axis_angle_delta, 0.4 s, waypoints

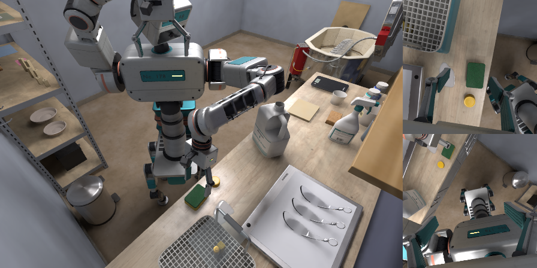R 340 48 506, 0 0 -100, 0 -100 0, 144. L 635 149 154, 18 -10 -98, -74 -67 -7, 92. Camera 1057 151 824, -71 2 -70, 4 100 -1

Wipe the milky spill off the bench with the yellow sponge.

right position: 0.0 0.1 0.0; gripper: 14.4
left position: -2.2 -0.5 -4.8; rotation: 0.36 0.79 0.50 13.6
